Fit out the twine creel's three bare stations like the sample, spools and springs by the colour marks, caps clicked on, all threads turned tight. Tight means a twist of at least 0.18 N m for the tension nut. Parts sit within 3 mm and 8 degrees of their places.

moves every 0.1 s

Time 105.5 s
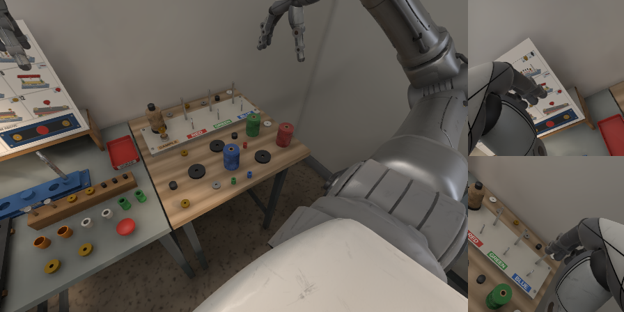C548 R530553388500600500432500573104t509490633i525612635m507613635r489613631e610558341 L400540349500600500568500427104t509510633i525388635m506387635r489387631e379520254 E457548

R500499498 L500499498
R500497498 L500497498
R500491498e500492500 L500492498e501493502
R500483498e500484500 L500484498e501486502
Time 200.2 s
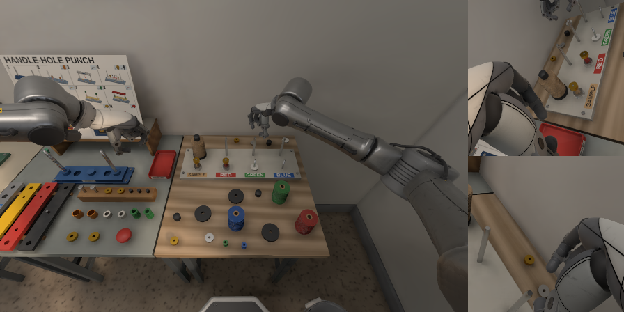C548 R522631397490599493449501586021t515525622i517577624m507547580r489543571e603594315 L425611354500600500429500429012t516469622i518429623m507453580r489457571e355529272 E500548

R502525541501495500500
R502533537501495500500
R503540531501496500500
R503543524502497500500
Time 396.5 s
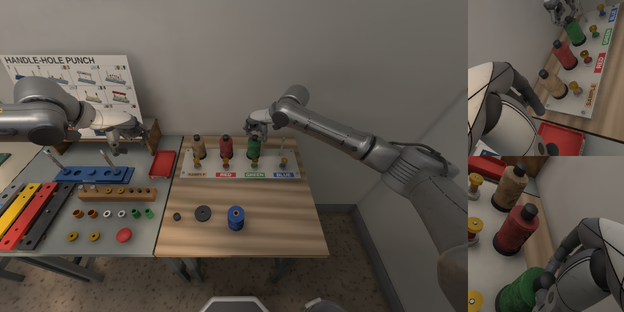C548 R521638394500600501418500557008t517534620i518566622m507549567r489547560e603592317 L425611354500600500430500429024t515477622i517421624m507453580r489457571e355529273 E500548

R500500499t502525491
R500497499t502526491
R500496499t502526491
R501496499t503526490
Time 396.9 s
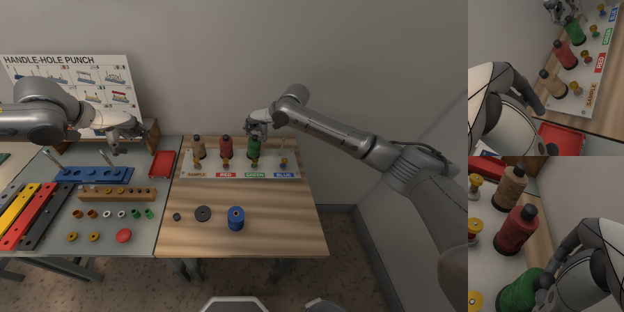C548 R521637393501600500418500557008t517534621i518567623m507549567r489547560e603592316 L425611354500600500430500429024t515477622i517421624m507453580r489457571e355529272 E500548

Rt503526490
R500496500501501501500t502525490
Rt502525490
Rt502526490
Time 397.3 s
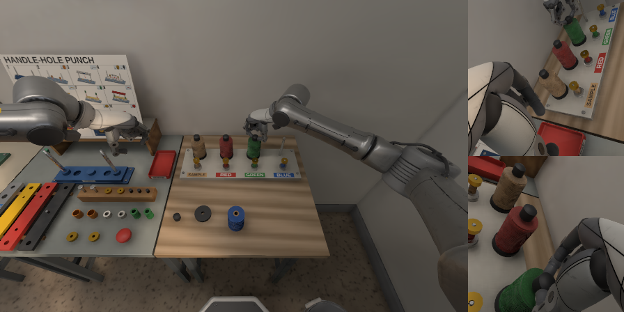C548 R521637393500600501418500558008t517534622i518567623m507549567r489547560e603592316 L425611354500600500430500429024t515477622i517421624m507453580r489457571e355529272 E500548

Rt502520493i504482491
R501498499t500507498i501493497
R501499499t500499500i499500500
R500498499i498500500
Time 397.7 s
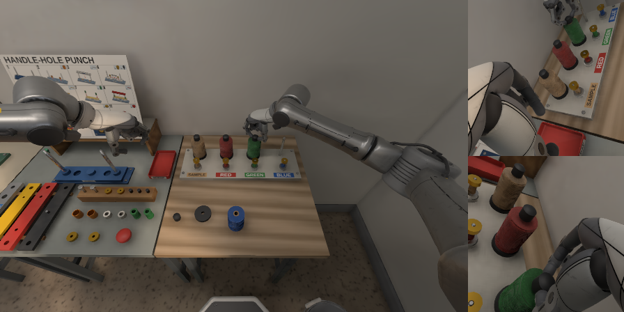C548 R521637393500600501419499558011t517532622i518568624m507549567r489547560e603592316 L425611354500600500430500429024t515477622i517421624m507453580r489457571e355529272 E500548

R501497499t500499500i499500500
R501489499i500501499
R500481498t500498499i500503499
R498479495t499494499i499507499m500499504r500499503
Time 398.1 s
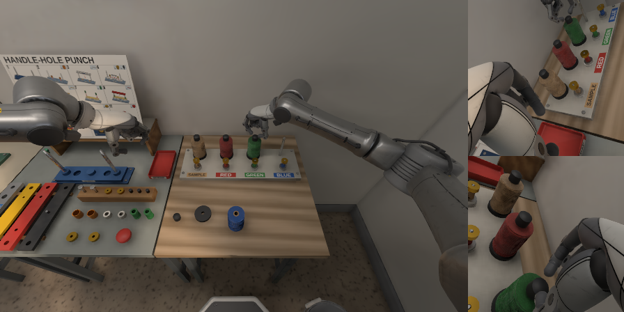C548 R521632393500600501419499558013t516530622i518570623m507549568r489547560e604591316 L425611354500600500430500429024t515477622i517421624m507453580r489457571e355529272 E500548

R495483490499500500500t500498500i500502500m500498507r500499505
R488490482498499501500t499497501i499503501m500498508r500499506
R481496473497500502500t499495501i499505501m500499508r500499506
R476503464497500502500t499491500i499509500r500499505e498509497
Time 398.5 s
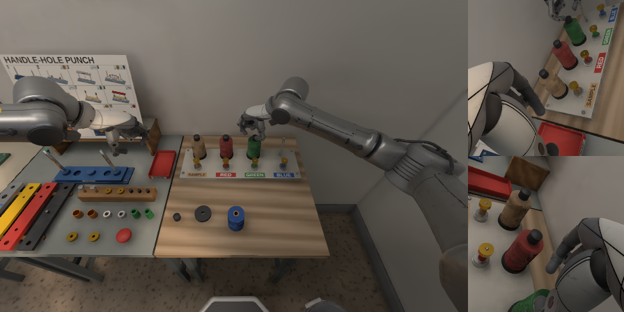C548 R515629385498600499419499558021t515525622i517577624m507547578r489545568e604590316 L425611354500600500430500429024t515477622i517421624m507453580r489457571e355529272 E500548

R473507460497500502500t498489504i499511503m500500504r500498504
R471511458497499502500t498489506i500511506
R470513457496500503500t498490507i500509507
R470515458496500503500t499495504i500505505
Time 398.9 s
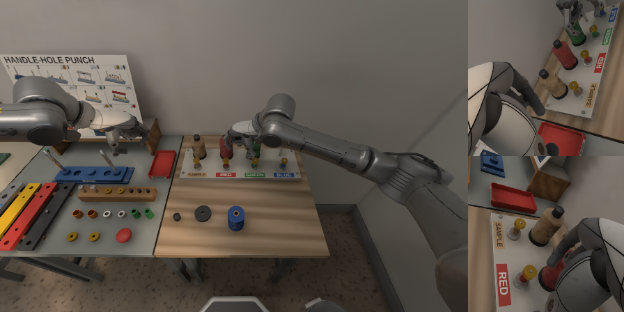C548 R502634368495600494419500558041t513511629i516590631m507547580r489543571e602597314 L425611354500600500430500429024t515477622i517421624m507453580r489457571e355529272 E500548

R472516458496500502500t499496502
R472517459497499502500t500499501
R472517459497500502500t500501500
R472519459496500502500t500501500
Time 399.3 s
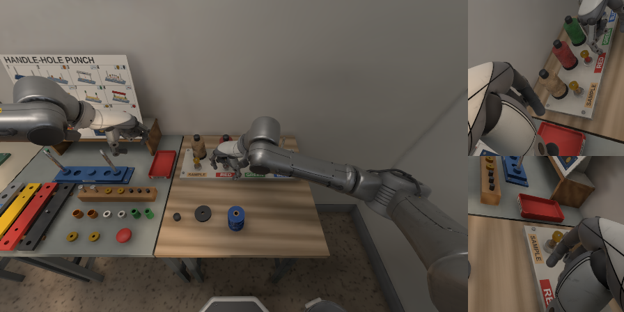C548 R492640353493599490418500558042t512510630i516591632m507547580r489543571e597607311 L425611354500600500430500429024t515477622i517421624m507453580r489457571e355529272 E500548

R472520459496500503500
R472522461497500503500
R474523462497500502500
R477524465497499502500
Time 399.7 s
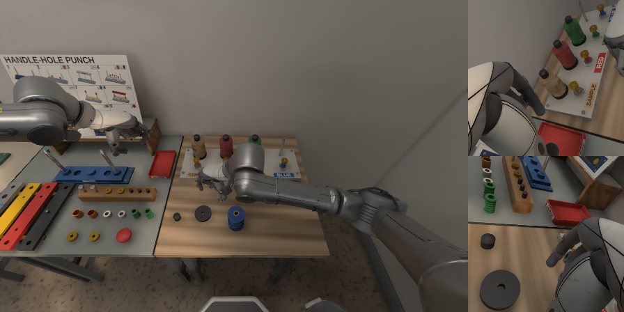C548 R480649337490598485419500558042t512511630i516591632m507547580r489543571e589618305 L425611354500600500430500429024t515477622i517421624m507453580r489457571e355529272 E500548

R480523470
R486521479499500501500
R492517487499500501500
R497510494
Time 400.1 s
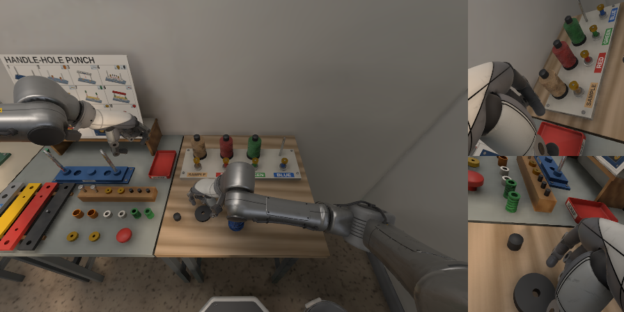C548 R473658328488598483418500557042t512511630i516591632m507547580r489543571e584625299 L425611354500600500430500429024t515477622i517421624m507453580r489457571e355529272 E500548

hold
hold
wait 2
R501503499
R501507500
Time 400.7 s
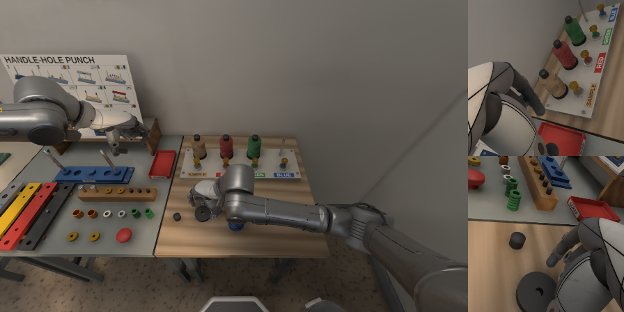C548 R473660327488598483418500557042t512511630i516591632m507547580r489543571e584626299 L425611354500600500430500429024t515477622i517421624m507453580r489457571e355529272 E500548

R501509499
R501508499
R501507499
R501505499t500501498i500498498
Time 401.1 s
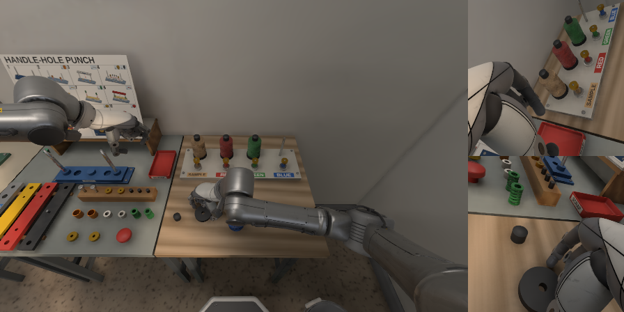C548 R473663328488598483418500557042t512511630i516591632m507547580r489543571e584627297 L425611354500600500430500429024t515477622i517421624m507453580r489457571e355529272 E500548

R501504499t501505495i500495495
R501504499t502508492i500492492
R501503499t502510494i500491494
R501502499t502510497i501490497
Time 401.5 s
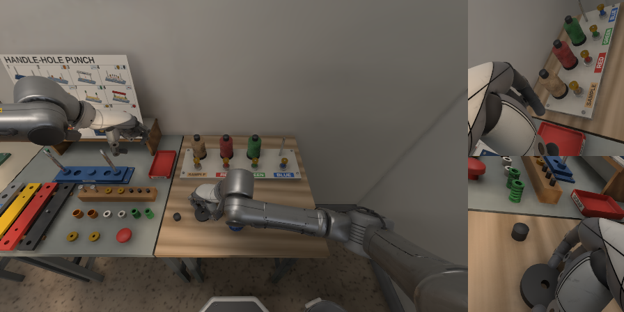C548 R473665327488598483418500557031t514518623i516584625m507547580r489543571e584628296 L425611354500600500430500429024t515477622i517421624m507453580r489457571e355529272 E500548

R501501499t499500503i500498501
Rt499503503i501495500m500500497r500500498
Rt499507502i501492499r500500497
Rt500508500i502491498m500500496r500500497
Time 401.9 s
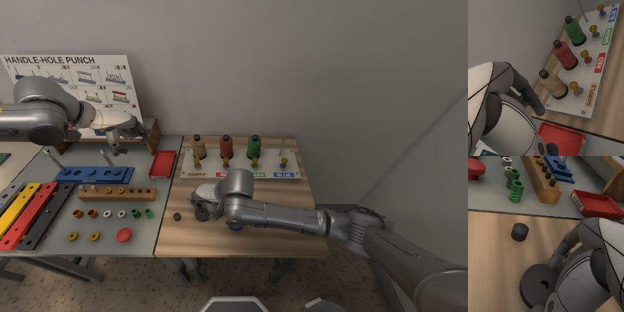C548 R473664328488598483418500557031t514518626i516583626m507547578r489543569e584628297 L425611354500600500430500429024t515477622i517421624m507453580r489457571e355529273 E500548

R501502499t500509498i501490497m500500497r500500497
Rt500509498m500500497r500500497
Rt500509498m500500497r500500497
Rt500509499m500500497r500501497
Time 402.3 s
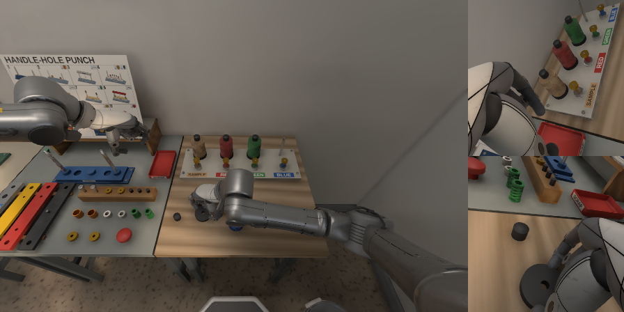C548 R473665328488598483418500557031t514517625i516582625m507547574r489544565e584628297 L425611354500600500430500429024t515477622i517421624m507453580r489457571e355529273 E500548

Rt500509499m500500497r500501497
R501500499t500508500i502492498m500500497r500501497
R501495499t500508500i501493499m500500497
R502488500t500507500i501494499m500501497r500501498
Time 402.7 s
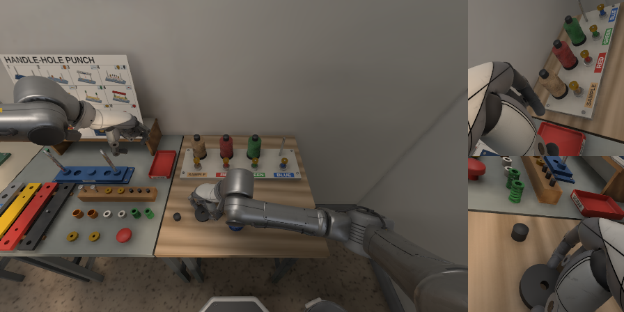C548 R473664328488598483418500557031t514517625i517582625m507547570r489545562e584628297 L425611354500600500430500429024t515477622i517421624m507453580r489457571e355529272 E500548

R507478504t500507499
R513471509t500507499r500502499
R522467518t500507499i501494499m500501499
R530468525t500506499
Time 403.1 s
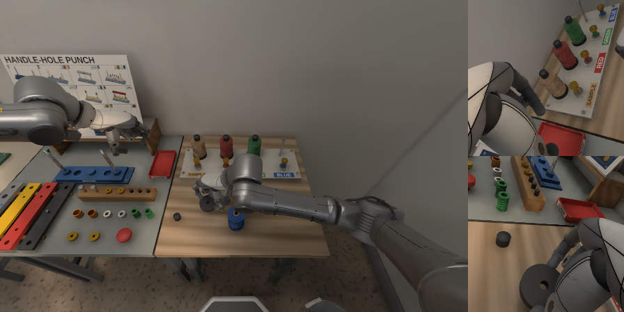C548 R480652333488598483418500558032t514517625i517582625m507548568r489547560e588622301 L425611354500600500430500429024t515477622i517421624m507453580r489457571e355529272 E500548

R536470529t500506499
R539473531t499506499i500495499
R540476533t500506499
R540478533t500506499
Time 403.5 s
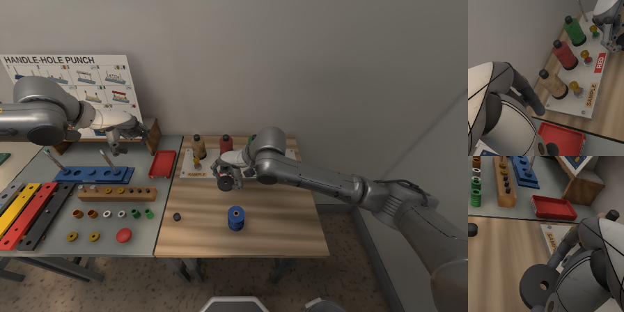C548 R493643344488598483418500557032t514517625i516583625m507549568r489547560e601611305 L425611354500600500430500429024t515477622i517421624m507453580r489457571e355529272 E500548

R540480534t500506499
R541481534t500506499
R542483534t500506499
R542484534t500506499
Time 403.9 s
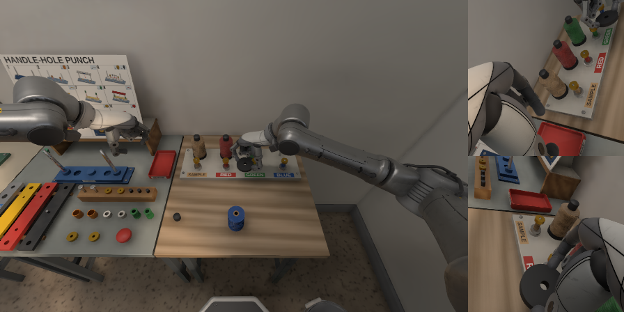C548 R512635361488598483418500557032t514517625i516583625m507549568r489547560e611599307 L425611354500600500430500429024t515477622i517421624m507453580r489457571e355529272 E500548

R542485534t500506499
R542486534t500506499
R542488535t500506499
R542490535t500506499
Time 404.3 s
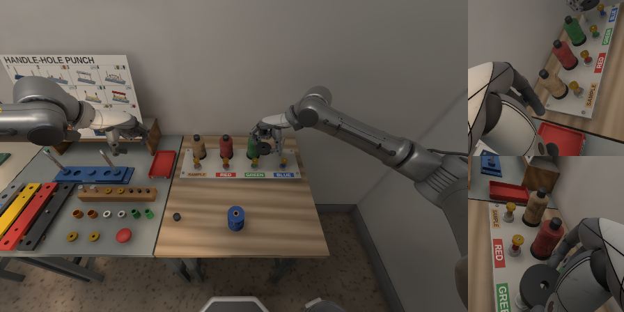C548 R529630375488598483418500557032t514517625i516583625m507549568r489547560e617590308 L425611354500600500430500429024t515477622i517421624m507453580r489457571e355529272 E500548

R543491535t499506499
R542493534t499506499
R538497531t499506499
R532500526t499506499
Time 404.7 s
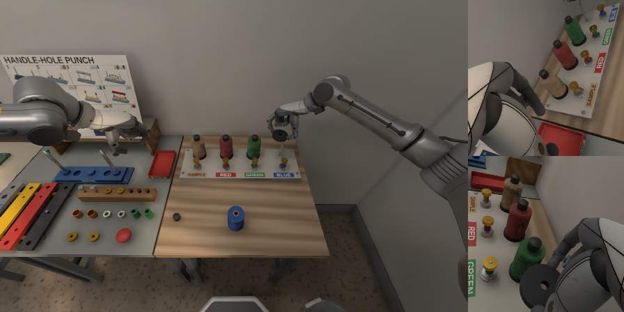C548 R544628389488598482418500557032t514517625i516583625m507549568r489547560e617585309 L425611354500600500430500429024t515477622i517421624m507453580r489457571e354529272 E500548

R522505517t499506499
R513507510t499506499
R506506503t499506499
Rt499506499
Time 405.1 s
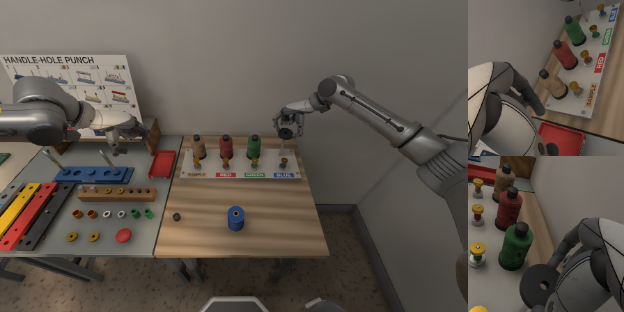C548 R550631393488598482418500557032t514517625i516583625m507549568r489547560e616585310 L425611354500600500430500429024t515477622i517421624m507453580r489457571e354529272 E500548

Rt499506499
R500499499t499506499
Rt499506499
R499499499t499506499
R498500498t499506499
R499502498t499506499
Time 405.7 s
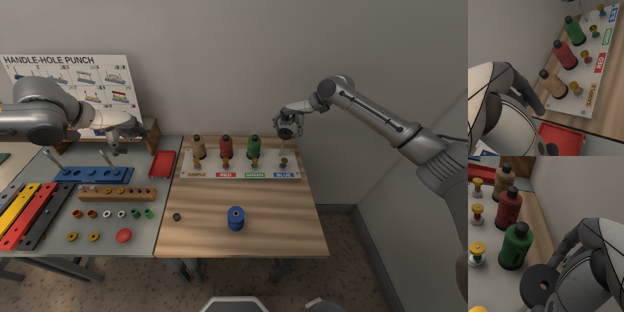C548 R549631393488598483418500557032t514517625i516583625m507549568r489547560e616585311 L425611354500600500430500429024t515477622i517421624m507453580r489457571e354529272 E500548

R500503498t499506499
R500504499t499506499
R500505499t499506499
R501506499t499506499
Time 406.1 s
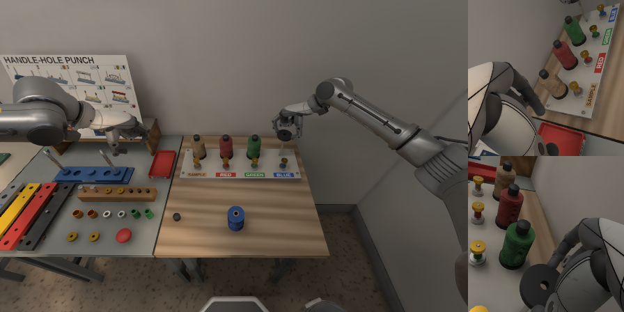C548 R549633393488598483418500557032t514517625i516583625m507549568r489547560e615586310 L425611354500600500430500429024t515477622i517421624m507453580r489457571e354529272 E500548

R501507499499500501500t499506499
R501511500494500504500t499506499
R502515500490500507500t499506499
R501516500492500506500t499506500e486504508
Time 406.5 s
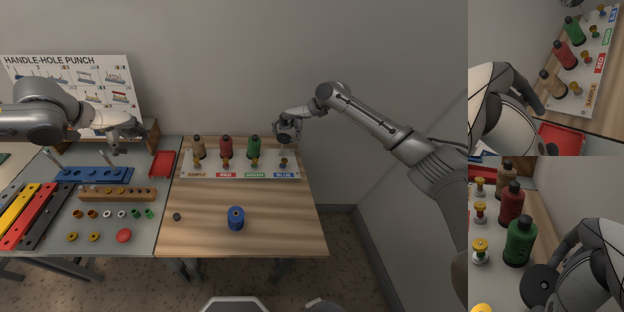C548 R549637393483595475418500557032t514517624i516583625m507549568r489547560e612588312 L425611354500600500430500429024t515477622i517421624m507453580r489457571e354529272 E500548

R500516499t499506500
R500519499t499506499
R500525498t499507499
R500530499t499507499
